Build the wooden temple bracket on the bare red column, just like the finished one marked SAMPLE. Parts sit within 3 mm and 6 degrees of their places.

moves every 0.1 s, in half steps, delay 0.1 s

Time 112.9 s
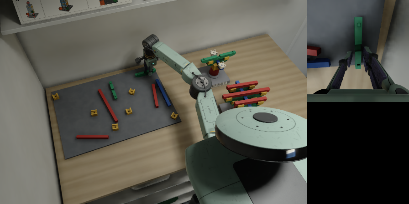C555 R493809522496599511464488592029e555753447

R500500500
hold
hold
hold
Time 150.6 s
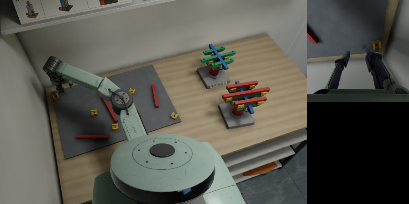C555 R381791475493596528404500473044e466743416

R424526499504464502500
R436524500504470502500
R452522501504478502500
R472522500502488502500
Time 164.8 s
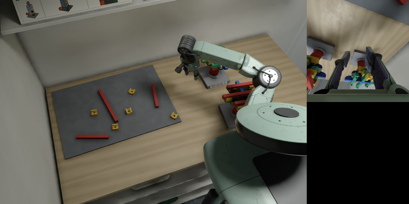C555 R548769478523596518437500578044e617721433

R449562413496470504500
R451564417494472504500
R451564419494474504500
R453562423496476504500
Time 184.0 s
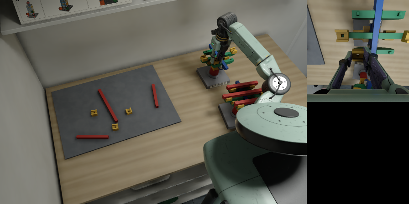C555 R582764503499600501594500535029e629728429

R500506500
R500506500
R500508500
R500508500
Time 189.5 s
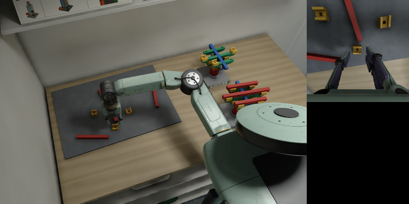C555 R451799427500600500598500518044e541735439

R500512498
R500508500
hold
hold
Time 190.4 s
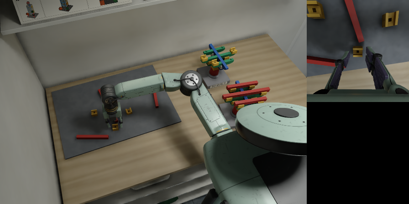C555 R451805426500600500598500517044e540737439

R500530500
R500524500
hold
hold
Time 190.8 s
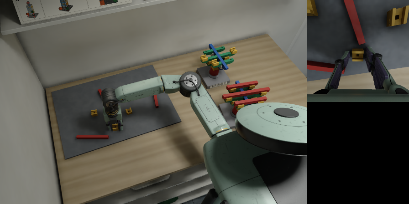C555 R451810426500600500598500518044e540740440

hold
R500500500500500500460
R500500500500500500460
R500500500500500500460
R500500500500500500461
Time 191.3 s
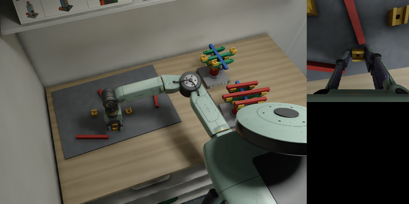C555 R451810426500600500598500518039e540741440

hold
hold
hold
hold
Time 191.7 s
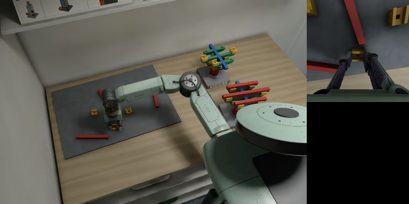C555 R451810426500600500598500518029e540741440

hold
hold
R502480502
R506458504
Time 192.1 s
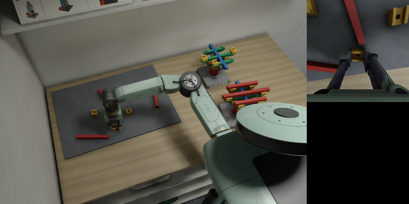C555 R451810426500600500598500518029e540741440

R517436509500498500500
R533426516e536470506
R552420529500498500500
R570422538
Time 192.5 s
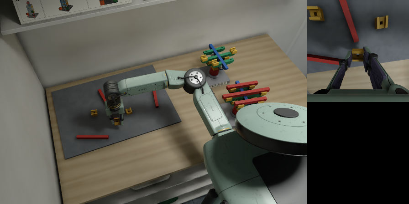C555 R456797429499600500598501519029e544735440

R581432543500498498500
R589438548500496498500
R593446550498496498500
R595450552
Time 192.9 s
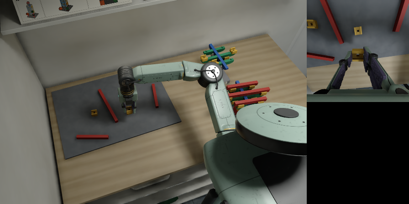C555 R472783438499600501598500521029e560728443

R597456552498498498500
R597462552500496498500
R599464554500496498500
R601468554500496500500
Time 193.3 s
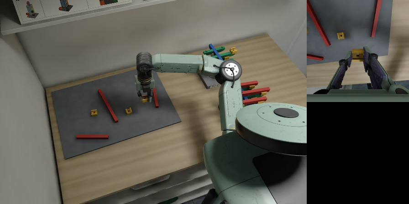C555 R492774448500600500597500523029e579724444

R601470554e585504491
R599472554500496498500
R599474554
R601476554500496498500
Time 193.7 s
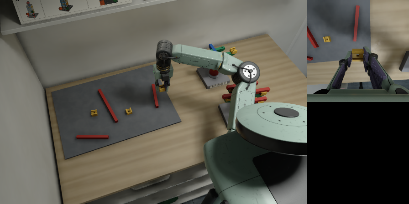C555 R513768460499600500597500525029e598724442

R603478555
R601480554500498500500
R601482554500496500500
R601484554
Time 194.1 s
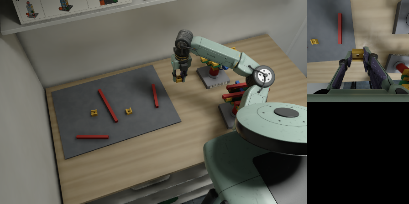C555 R534763471499600500596501527029e613725437

R601484554500496498500
R601484554
R603486557500498498500
R603490555500498500500
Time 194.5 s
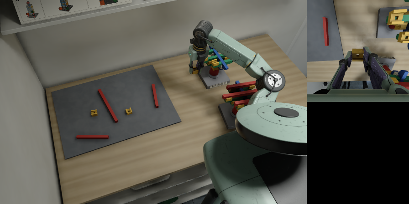C555 R555760483499600500596500530029e623726432

R603492555500496498500
R603492555
R603494557500498498500
R601498554502498500500
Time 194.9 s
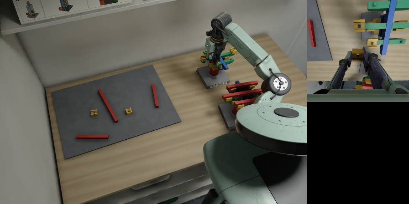C555 R576758495500600499595500532029e629728429

R597500552502496500500
R593502550
R583506545
R570510538
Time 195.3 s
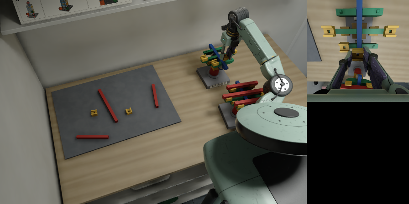C555 R593758504499600500594501533029e631729428

R550516529502498498500
R531520520
R515520511
R506516504
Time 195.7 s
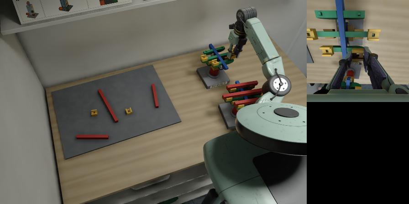C555 R605761511500600500594500534029e630731429

R500510500
R500506500
hold
hold
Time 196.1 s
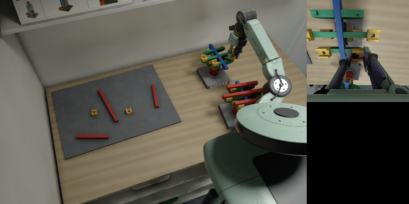C555 R606763511500600500594500534029e631732429

hold
R500504500
R500508500
R500510500
R500508500
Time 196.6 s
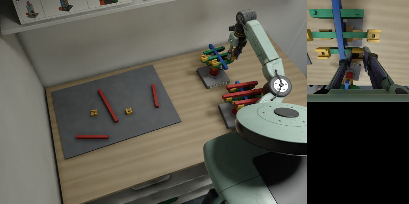C555 R606765511500600500594500534029e631732429

R500506500
R500506500
R500506498e502494496
R500506498e500488496
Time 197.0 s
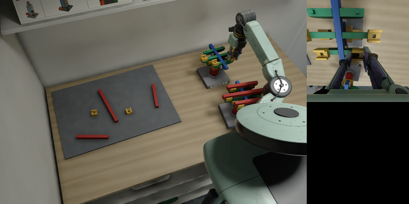C555 R606766511500600500594500534029e632733429

hold
hold
hold
R498500500500500500510
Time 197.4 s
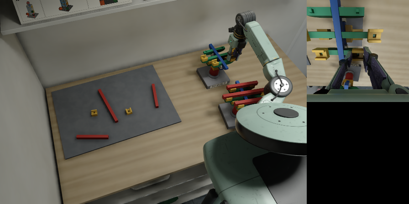C555 R606766511500600500594500534029e632732428

hold
hold
hold
hold
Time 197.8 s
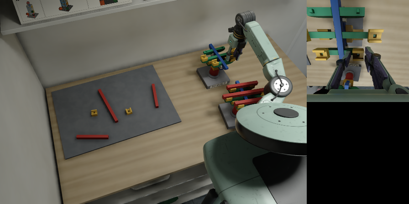C555 R605766511500600500594500534039e632732428

hold
R500484500
R500470500
R492464498
R482470493
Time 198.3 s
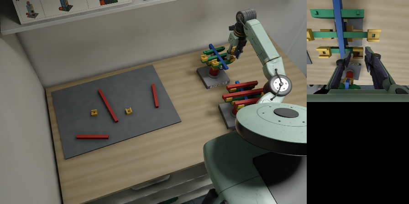C555 R605763511500600500594500534039e631730428

R463476484
R445484477500500500505
R424490469
R410494462
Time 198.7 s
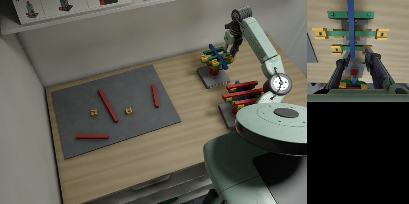C555 R597758507500600501594500534042e630727428

R398498458
R397500455498500500500
R392504457
R394508457
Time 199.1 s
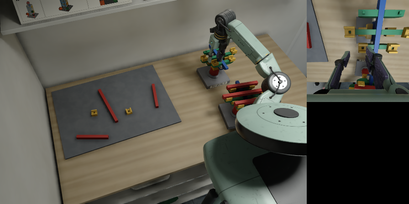C555 R576758498501600500594499534044e627725428

R396510457
R397510455
R395512455
R395516455
